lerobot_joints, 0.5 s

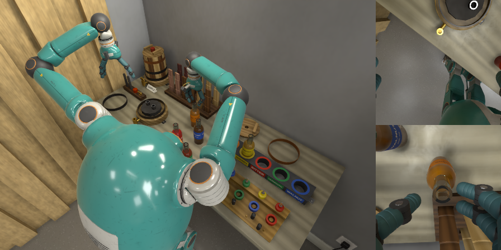R joints 112 17 -78 61 100 -90 -12, 497 98 1001, 0 0 -100, 18 98 0, 39, tips 0 -28 146, 12 28 147, -12 28 147. L joints 123 111 -79 116 -60 110 -29, 306 398 1172, 0 0 -100, 42 -91 0, 126, tips 0 75 145, 12 -74 147, -12 -74 147. Torso joints 467. Base. Camera -219 -379 1726, 55 41 -72, 56 -83 -5
{"right_j1.pos": 112.0, "right_j2.pos": 16.7, "right_j3.pos": -78.1, "right_j4.pos": 61.2, "right_j5.pos": 100.0, "right_j6.pos": -89.6, "right_j7.pos": -11.9, "right_grip.pos": 31, "right_thumb_x.pos": 0.0, "right_thumb_y.pos": -28.3, "right_thumb_z.pos": 145.5, "right_index_x.pos": 11.5, "right_index_y.pos": 28.0, "right_index_z.pos": 146.8, "right_middle_x.pos": -11.5, "right_middle_y.pos": 27.8, "right_middle_z.pos": 146.8, "left_j1.pos": 123.2, "left_j2.pos": 110.8, "left_j3.pos": -79.3, "left_j4.pos": 115.9, "left_j5.pos": -60.2, "left_j6.pos": 109.9, "left_j7.pos": -29.1, "left_grip.pos": 100, "left_thumb_x.pos": 0.0, "left_thumb_y.pos": 75.1, "left_thumb_z.pos": 145.4, "left_index_x.pos": 11.5, "left_index_y.pos": -74.0, "left_index_z.pos": 146.6, "left_middle_x.pos": -11.5, "left_middle_y.pos": -74.0, "left_middle_z.pos": 146.6, "t1.pos": 467.4, "forward.pos": 0.0, "left.pos": 0.0, "turn_left.pos": 0.0}

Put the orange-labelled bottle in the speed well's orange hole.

{"right_j1.pos": 109.0, "right_j2.pos": 15.8, "right_j3.pos": -79.1, "right_j4.pos": 61.1, "right_j5.pos": 97.8, "right_j6.pos": -87.2, "right_j7.pos": -12.0, "right_grip.pos": 17, "right_thumb_x.pos": 0.0, "right_thumb_y.pos": -19.1, "right_thumb_z.pos": 145.5, "right_index_x.pos": 11.5, "right_index_y.pos": 18.7, "right_index_z.pos": 146.7, "right_middle_x.pos": -11.5, "right_middle_y.pos": 18.5, "right_middle_z.pos": 146.8, "left_j1.pos": 123.2, "left_j2.pos": 110.8, "left_j3.pos": -79.3, "left_j4.pos": 115.9, "left_j5.pos": -60.2, "left_j6.pos": 109.9, "left_j7.pos": -29.1, "left_grip.pos": 100, "left_thumb_x.pos": 0.0, "left_thumb_y.pos": 75.1, "left_thumb_z.pos": 145.4, "left_index_x.pos": 11.5, "left_index_y.pos": -74.0, "left_index_z.pos": 146.6, "left_middle_x.pos": -11.5, "left_middle_y.pos": -74.0, "left_middle_z.pos": 146.6, "t1.pos": 467.4, "forward.pos": 0.0, "left.pos": 0.0, "turn_left.pos": 0.0}
